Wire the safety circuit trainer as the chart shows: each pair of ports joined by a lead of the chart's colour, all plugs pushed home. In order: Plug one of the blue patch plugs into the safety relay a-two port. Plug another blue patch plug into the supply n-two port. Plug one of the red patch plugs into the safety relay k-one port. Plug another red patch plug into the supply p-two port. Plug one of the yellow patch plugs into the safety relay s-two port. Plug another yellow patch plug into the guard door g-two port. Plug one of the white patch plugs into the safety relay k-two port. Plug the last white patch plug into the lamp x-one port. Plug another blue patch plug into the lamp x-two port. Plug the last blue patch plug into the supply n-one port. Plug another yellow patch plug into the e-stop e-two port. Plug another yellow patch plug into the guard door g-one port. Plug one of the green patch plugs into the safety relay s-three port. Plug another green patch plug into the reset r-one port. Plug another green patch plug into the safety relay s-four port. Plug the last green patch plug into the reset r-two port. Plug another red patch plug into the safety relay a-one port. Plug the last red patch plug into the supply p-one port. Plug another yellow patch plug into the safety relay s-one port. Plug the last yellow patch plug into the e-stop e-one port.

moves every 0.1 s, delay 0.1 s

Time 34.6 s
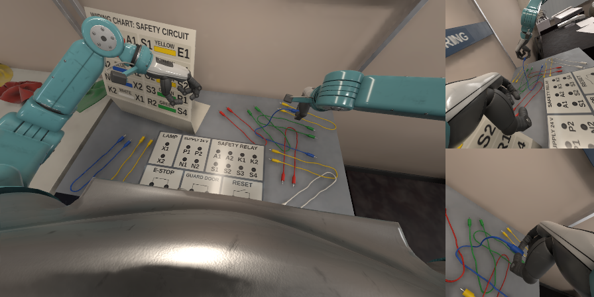C564 R563601338500600501538500592001t518534606i519557607m506544563e615534278 L471586335517597481407510464011t518471607i518435608m506457574e392569291

R472455507501500501500e485479514
R479451504501500502500e489478508
R491449501501500504500e499477498
R501448498502500506500e508478489
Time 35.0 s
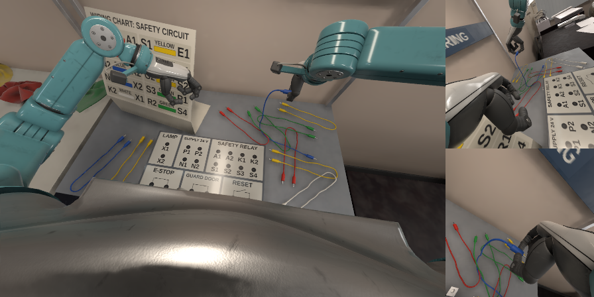C564 R551582341498600502539499592001t518534606i519557607m506545563e608525285 L471586335517597481407510464011t518471607i518435608m506457574e392569291

R507447497503500507500e514479482
R509447496503500508500e515481480
R509448496503500509500
R509446497504500509500
